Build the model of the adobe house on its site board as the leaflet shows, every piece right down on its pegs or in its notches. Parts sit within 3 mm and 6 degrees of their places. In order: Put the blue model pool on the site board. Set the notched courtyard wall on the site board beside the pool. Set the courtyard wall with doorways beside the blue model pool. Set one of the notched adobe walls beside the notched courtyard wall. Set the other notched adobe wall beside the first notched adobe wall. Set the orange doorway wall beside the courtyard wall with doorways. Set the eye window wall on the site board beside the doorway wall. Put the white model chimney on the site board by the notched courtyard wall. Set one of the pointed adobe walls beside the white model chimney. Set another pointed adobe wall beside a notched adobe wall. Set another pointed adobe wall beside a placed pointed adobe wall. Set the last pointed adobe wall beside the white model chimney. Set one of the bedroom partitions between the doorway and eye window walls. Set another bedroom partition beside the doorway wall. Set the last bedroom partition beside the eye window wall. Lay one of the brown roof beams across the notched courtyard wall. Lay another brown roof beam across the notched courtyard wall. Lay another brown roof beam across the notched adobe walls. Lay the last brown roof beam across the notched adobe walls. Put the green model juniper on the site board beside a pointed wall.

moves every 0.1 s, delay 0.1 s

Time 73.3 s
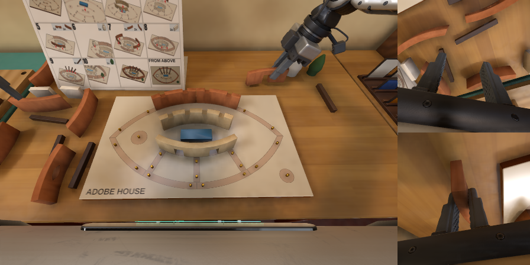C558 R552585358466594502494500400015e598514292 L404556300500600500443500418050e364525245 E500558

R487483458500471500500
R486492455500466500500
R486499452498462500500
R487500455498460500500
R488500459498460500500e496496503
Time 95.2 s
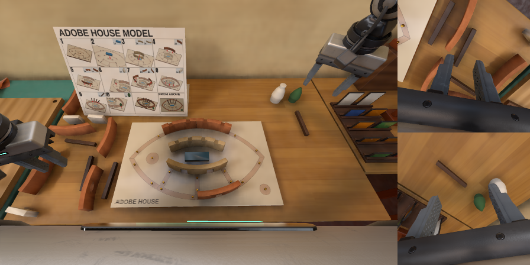C558 R581583342505600508415500552069e613521275 L409595285500600500404500472029e364529229 E500558

R495532552504485499500 L507535486500515500500
R495529547504488499500 L506526489500510500500
R496525542504490499500 L503518493500506500500
R498518532503493499500 L501509497
R499512521502496500500
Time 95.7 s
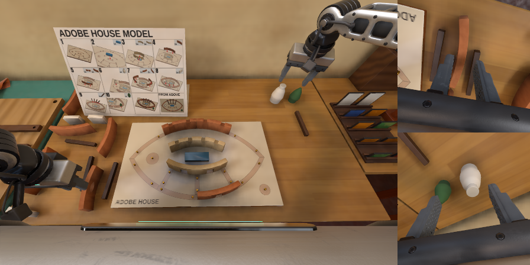C558 R579600369505599515404500529069e598529294 L412613278500600500400500499029e364529233 E500558

R499506510 L500500499
hold
R500499501
hold
L500501501
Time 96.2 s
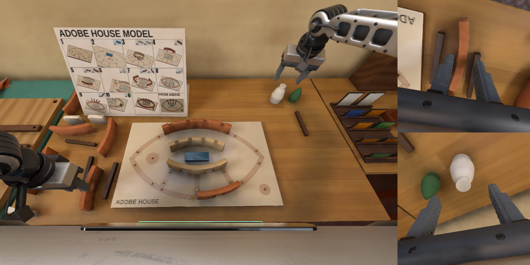C558 R578604374504598517403500525069e593532297 L412614277500600500400500499029e364529233 E500558

L500505505
L500511509
L500518511
L501522510
L501519506
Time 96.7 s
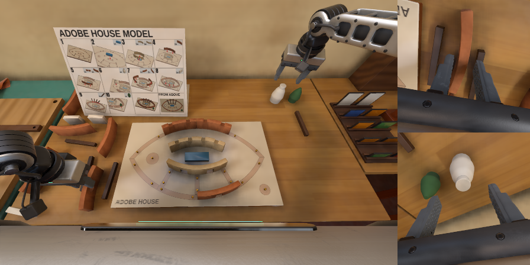C558 R578604375504598517403500525069e593532297 L412620281500600500400500499029e364531239 E500558

L500514503
L500507500
L500502500500500500470
hold
hold
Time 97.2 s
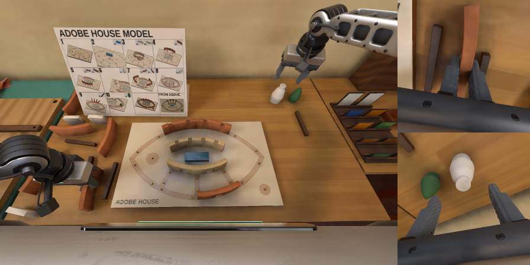C558 R578604375504598517403500525069e593532297 L412625282500600500400500499014e364533245 E500558

hold
L500498500
L501488500
L504478502500499500500
L518473509500492500500
L533473516500484500500e503501533
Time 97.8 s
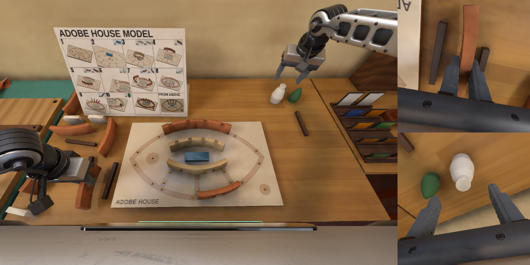C557 R578604375504598517403500525069e593532297 L414619283500600500400500496014e364531243 E500558

L543481520500477500500e510503553
L547491519500472500500e517503563
L550497513500469499500e524508561
L550498505500468499500e528511554
L548498495500467500500
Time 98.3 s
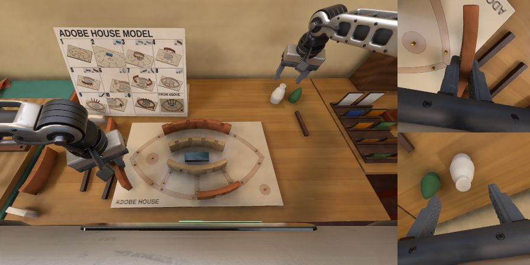C558 R578604374504598517403500525069e593532297 L439612292500600500414500449014e372534270 E500558

L547498486501466500500
L546499478501467499500
L544500473500470499500
L540503473500474499500
L535507476500480500500
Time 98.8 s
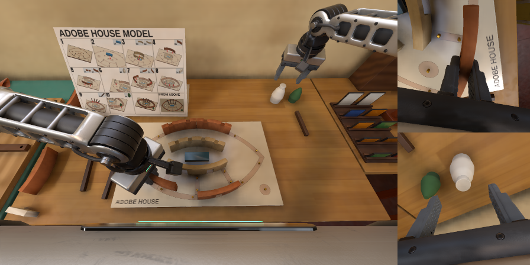C558 R578604374504598517403500525069e593532297 L464611282500600500457500410014e392545293 E500558

L523511484500487500500
L511514492
L503510498500498499500
hold
hold
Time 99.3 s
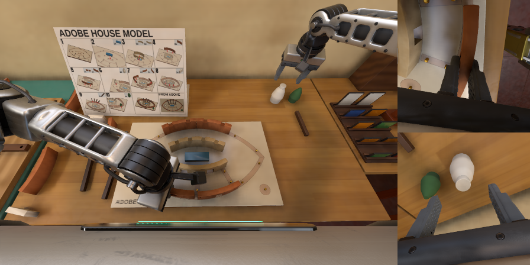C558 R578604374504598517403500525069e593532297 L473616276500600500473500404014e405555298 E500558

hold
L502501500
L504502500499500501500
L504504500
L503504500
L502503500
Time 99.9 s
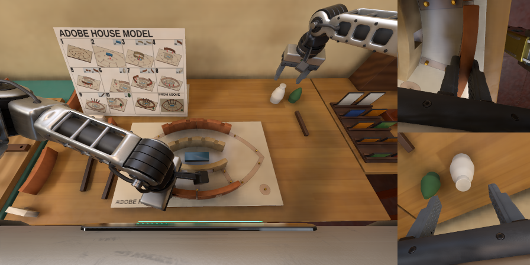C558 R578604374504598517403500525069e593532297 L474617276499600499473499404014e406556299 E500558

L501503500
L500503500
L500504500
L500505500
L499505500
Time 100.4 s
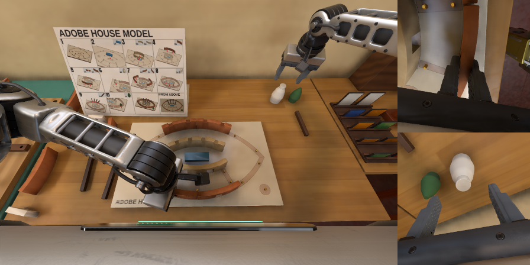C558 R578604374504598517403500525069e593532297 L475619276499600499473499404014e407557298 E500558

L500505500
L500504500
L500502500
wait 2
L500500500
hold
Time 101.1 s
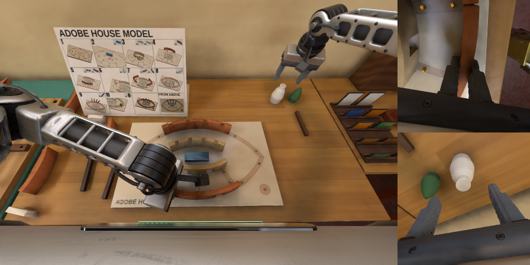C558 R578604375504598517403500525069e593532297 L475621276500600500473500404014e407558298 E500558

hold
hold
L500500500500500500514
L500500500500500500510
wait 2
R500504500 L500496500
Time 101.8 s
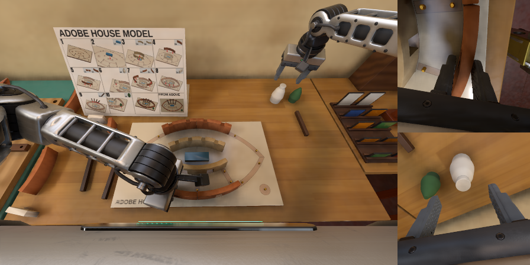C558 R578604374504598517403500525069e593532297 L475621276500600499473499404024e407558298 E500558

R500516500 L500487500
R499529499 L500473500
R499539499 L501457501500499500500
R500541499 L504448507500496500512
R500533499 L510452519500490500500
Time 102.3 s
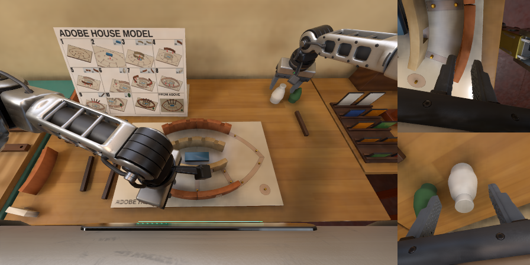C558 R578617374504599517403500525069e591538298 L475606276500600500474500403024e407553300 E500558

R500521500 L509467529500485500500
R500509501 L493491535500481501500
R500502500500500499460 L473508533500478500500
R499499500500500499460 L456512521500476500500
R499499500500500500460 L446510510500475500500
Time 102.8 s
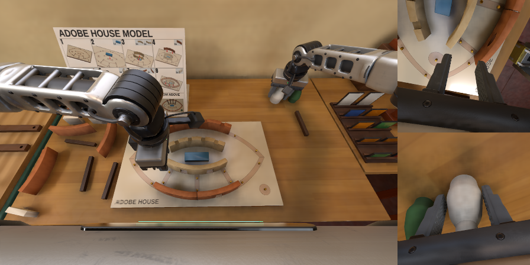C558 R578625374505598517403500525046e588544299 L470598292500600499508499400036e401545299 E500558

R500499500500500500490 L444509506501475500500
R500499500500500500490 L444509505501474500500
R500500500500500500490 L444509504500473500500
R500496500 L445509504500473501500
R499486499 L445509505500472501500
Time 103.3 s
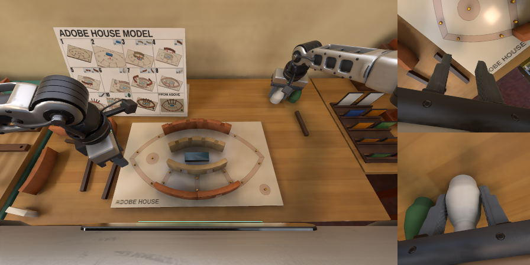C558 R578625374505598517403500525046e587544299 L439603295500600500555500417036e373541272 E500558

R493476496500499500500 L444509505500472500500
R480470488500498500500 L444509504500473500500
R466471480500497500500 L444509504500474501500
R456480475500496500500 L443509504500475501500
R450488472499495500500 L443509505500476500500
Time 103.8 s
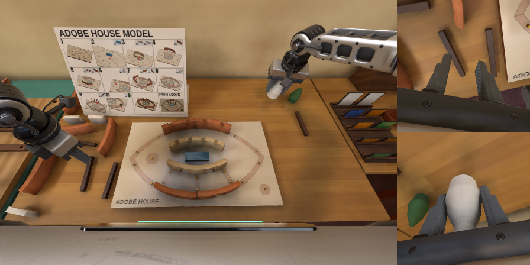C558 R569613369504598518403500522046e594535297 L411607297500600500587500451036e364532246 E500558

R448492471499495500500 L442509505500477500500
R448493471500494500500e492491506 L444509505501480501500
R448494470500493501500 L448508504501484501500e500497492
R448493470499493501500 L456507503500488500500e500501496
R448493471499493500500 L468505503500492500500e500502499
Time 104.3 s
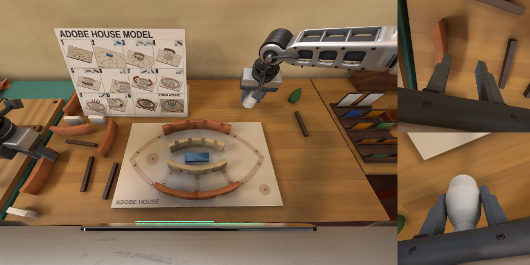C557 R541608353502598518401500512046e591531299 L380613300500600500600500490036e364527237 E500558

R448492472500493500500 L480503502500495501500e500500501
R448493471500493500500 Le500501501
R449492471500493500500 L499500500
R448493470500492500500e465496514
R448493470499492500500e461495513
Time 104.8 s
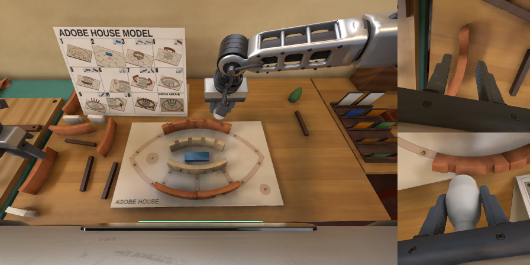C558 R509603335500598518400501497046e578529306 L370614301500600500600500499036e364527236 E500558

R448493471499493501500
R449493471500493501500
R449493471500493500500
R448493471500494500500
R448493471500494501500
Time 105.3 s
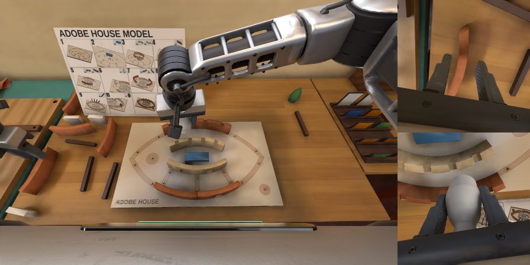C558 R480599319498598518401501483046e554529311 L370614301500600500600500499036e364527236 E500558

R450500471500494500500
R454514473500495500500
R462527479500496501500
R478537488500497501500
R491538496
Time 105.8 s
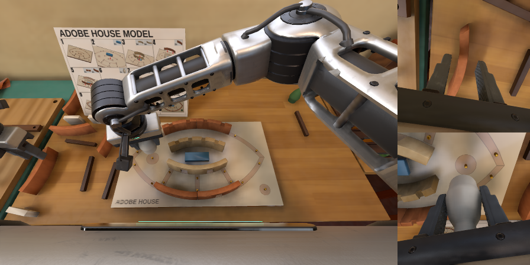C558 R456607305496598517403500474046e528533308 L370614301500600500600500499036e364527237 E500558

R498530499
R501519500
R501508501
hold
R500500500
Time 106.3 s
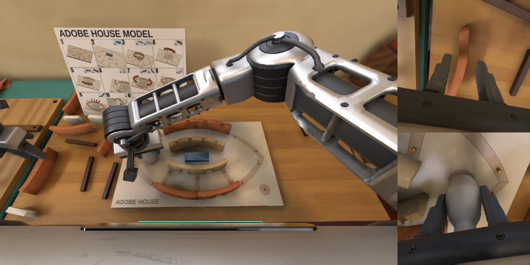C558 R455618305495598517404500473046e525541306 L370614301500600500600500499036e364527236 E500558

hold
R501500500
R502501500
R502502500
R501504500
R500505500
R500505500
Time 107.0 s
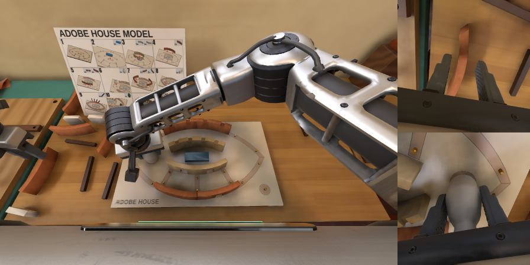C558 R455619305495598517404500473046e525542306 L370614301500600500600500499036e364527236 E500558

R500505500
R500504500
R500503500
R500502500
hold
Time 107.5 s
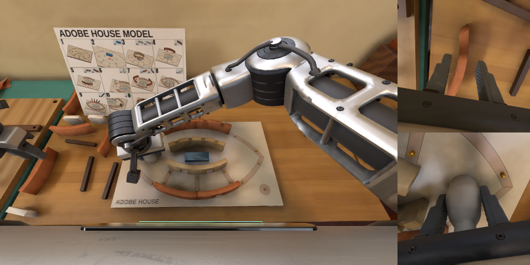C558 R455622305495598517404500473046e525543306 L370614301500600500600500499036e364527237 E500558

hold
R500500500
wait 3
R500500500500500500514
R500500500500500500512
hold
hold
R500498500 L500501499
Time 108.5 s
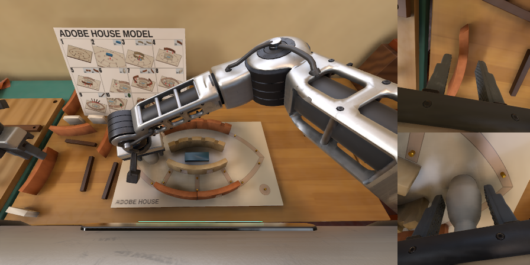C558 R455622305496598517404500473058e525543306 L370614301500600500600500499036e364527236 E500558

R500489500 L500506494
R500476500 L500512487
R501460500 L500518483
R505450501 L501521484
R519451505499501499500 L500519490
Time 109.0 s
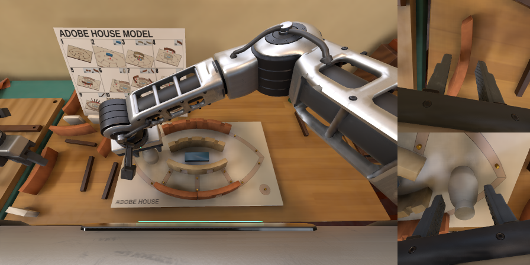C558 R455611305495598517404500473058e526537307 L370619296500600500600500499036e364526235 E500558

R535461509499502499476 L500515496
R548482512499502500500
R556501514498502499500 L501502500500500500464
R559511515497503499500 L500500500
R559513514497503499500
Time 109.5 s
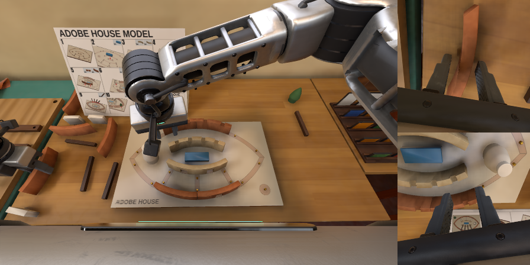C558 R475595310496599516403500476034e547527312 L370625293500600500600500499027e364527236 E500558

R559514513498503499500
R559514514498504499500
R559513514497504499500
R558513514497504499500 L500497500
R558513514498504499500 L500487500
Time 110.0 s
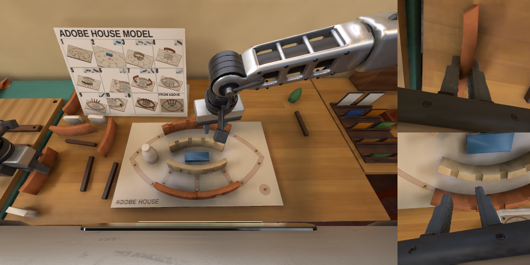C558 R508603318498599511402500483034e579529306 L370625293500600500600500499013e364527236 E500558

R558513514498504499500 L502475501500502500500
R559513514497504499500 L510466503500509500500
R558513514497503500500 L519463506500519499500
R558513514498503499500 L526473508500529500500
R558513514498504499500 L530486509500536500500
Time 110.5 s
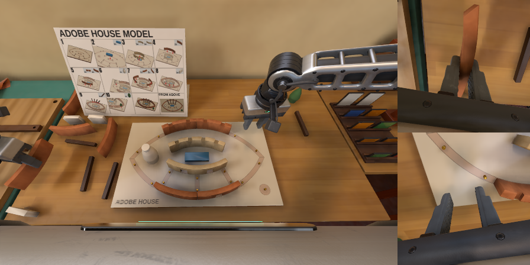C558 R541610325499600506401500490034e601530290 L375611295500600500599500484013e364524231 E500558

R558513514498504500500e518501478 L530495510500540500500
R558513514498503500500e514499482 L529499509500541500500
R558512514498503499500 L527500509500541500500
R556511514 L526501508499541499500
R551511513499502500500 L525501508499541499500
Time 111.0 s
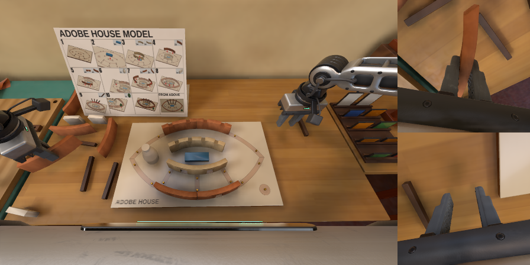C558 R573617333500600502400500496034e611531279 L391608299499600500561501420013e364527237 E500558

R544510511499502500500 L524502508500541500500
R532507508 L524501507500541500500
R521504506500501499500 L523501507500541500500
R510502503 L523501507500542500500
L523502507500542500500
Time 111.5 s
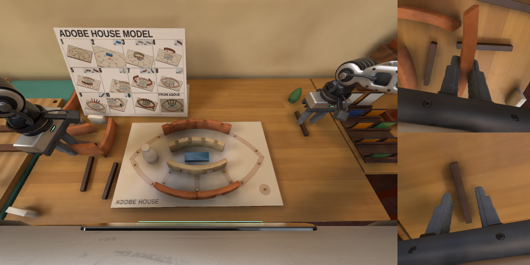C558 R595622338500600500400500499034e613534276 L404608304500600500486500401013e365533247 E500558

R500500500 L523501507500541499500e504506519
L523501507500541499500
L524501508500542500500
L524502507500542500500
L524501508500541500500
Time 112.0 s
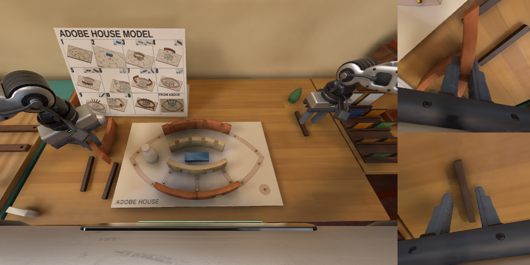C558 R595622338500600500400500499034e613534276 L417609308500600500418500442013e367538258 E500558

L525501508500541500500
L526501508500541500500
L527501508500541500500e512504525
L529502509500540500500
L531504510500539500500
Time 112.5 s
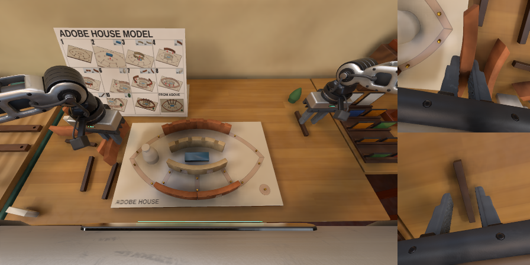C558 R595622338500600500400500499034e613534276 L431610312500600500402500518013e373542271 E500558

L530507509500535500500
L526510508501529499500
L517513505501518499500
L508514502500508500500
L503509501500503500500
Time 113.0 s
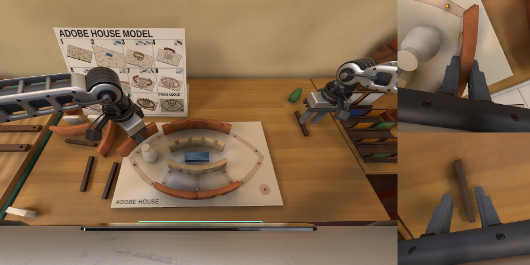C558 R595622338500600500400500499034e612534276 L446615316500600500428500570013e383547283 E500558

hold
hold
hold
L502500501499501500500
L504501502
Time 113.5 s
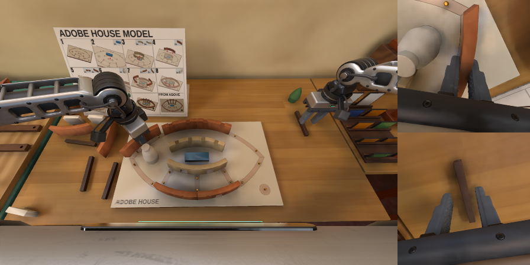C558 R595622338500600500400500499034e613534276 L447617317500600500430500572013e384548284 E500558

L505503502
L503504502
L501503501
L501502500
L500503500
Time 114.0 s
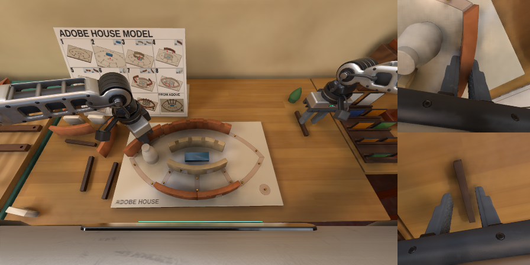C558 R595622338500600500400500499034e613534276 L448619318500600499431500572013e385549286 E500558

L500504500
L500505500
L500505500500500500500
L500505500
L500504500
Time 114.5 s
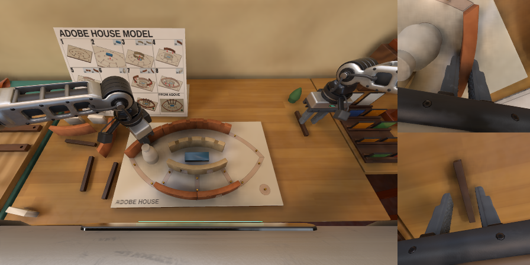C558 R595622338500600500400500499034e613534276 L448621318500600499431501572013e386550285 E500558

L500502500
hold
hold
L500500500
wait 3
L500500500500500500515
L500500500500500500511
hold
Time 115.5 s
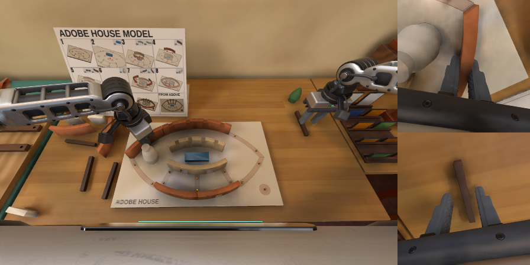C558 R595622338500600500400500499034e613534276 L448621318500600500431501572015e386550285 E500558

hold
L500497500
L500489500
L500477500
L499463500
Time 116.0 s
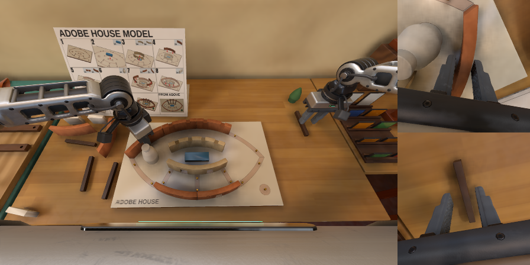C558 R595622338500600500400500499034e613534276 L448619318500600500431501572024e385549285 E500558

L493456500499497500512
L481460500498489502500
L470474499496480503500
L463496499495474503500
L460513500495471503500
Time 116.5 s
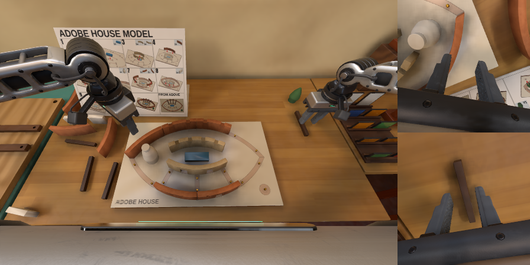C558 R595622338500600500400500499034e613534276 L441600317499600497420501560036e380541282 E500558

L462520499494471503500
L464521499494473503500
L468520499495477502500
L473517499496482501500
L479513499498489501500
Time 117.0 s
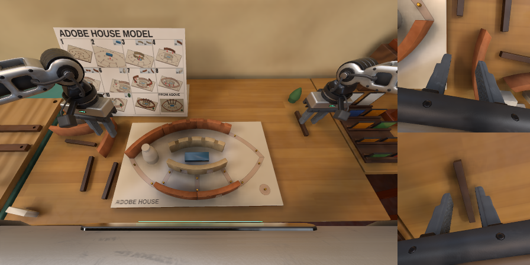C558 R595622338500600500400500499034e613534276 L420609317498599485401500512036e374541272 E500558

L486508500499494500500
L494504500
hold
hold
L501505506
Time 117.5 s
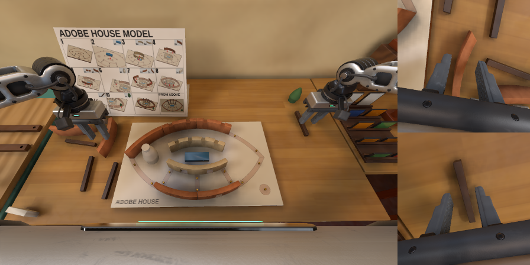C558 R595622338500600500400500499034e613534276 L414613317500598483400500500036e373542270 E500558

L500512512
L500520515
L500524515
L500521509
L500515504
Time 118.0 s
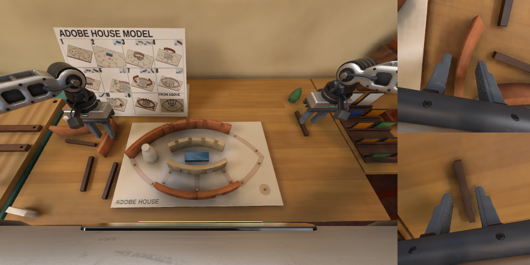C558 R595622338500600500400500499034e613534276 L414621323500598482400500501036e376546275 E500558

L500508501
L500503500500500500464
L500500500
hold
hold
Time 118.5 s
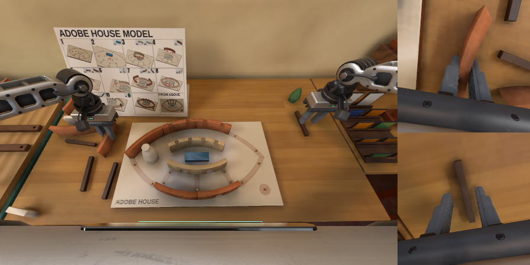C558 R595622338500600500400500499034e613534276 L414625324500598482400500500013e378547276 E500558

L500498500
L500488500
L502476501
L512463503500498500500e499487504
L524457506500496500500e503487510
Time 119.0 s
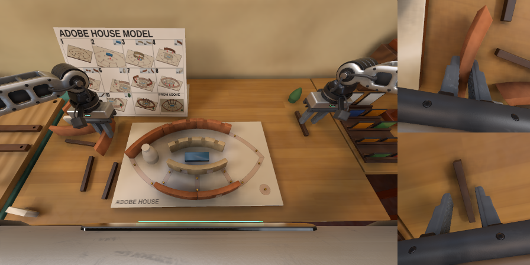C558 R595622338500600500400500499034e613534276 L414622324500598483400500500013e377545275 E500558

L539465509500495501500e513492522
L552478511500493500500
L559488513499491500500
L560493514499490500500
L560494514500489500500
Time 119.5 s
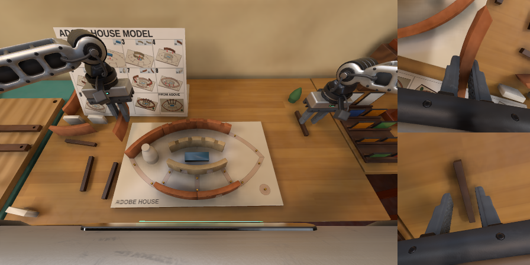C558 R595622338500600500400500499034e613534276 L434605328501599483400500490013e386543288 E500558

L560493513501488499500
L560494511501487499500
L560494507501487500500
L561494501500487500500
L561494495500487500500
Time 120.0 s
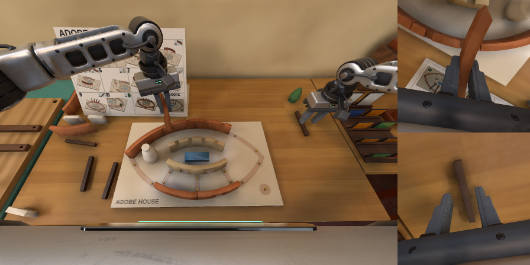C558 R595622338500600500400500499034e613534276 L471601335505598483406499466013e408545303 E500558

L559494489501487499500
L558494484501487499500
L558494482500488500500
L558494481500488500500
L558494480500489499500
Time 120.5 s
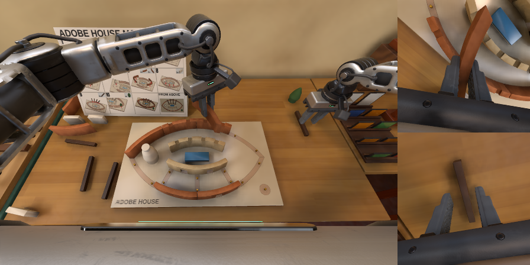C558 R595622338500600500400500499034e613534276 L501598330509598485416500446013e432546310 E500558

L557497481500490499500
L554509482500491500500
L548523484501492500500
L532535489501494499500
L515541495500496499500
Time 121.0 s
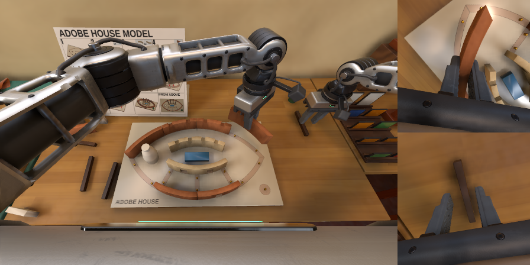C558 R595622338500600500400500499034e612534276 L534601318511599487429499429013e458547307 E500558

L504535499
L500524500
L499512501
hold
hold
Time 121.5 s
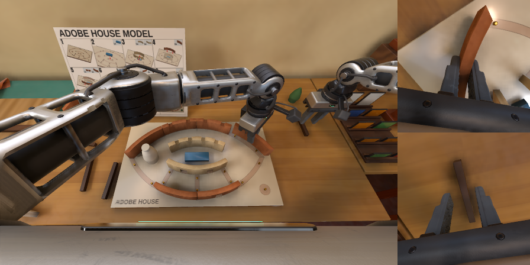C558 R595622338500600500400500499034e613534276 L539616317513598488432500427013e463554303 E500558

hold
L498501501
L496502502500499500500
L496504502
L497505501
hold
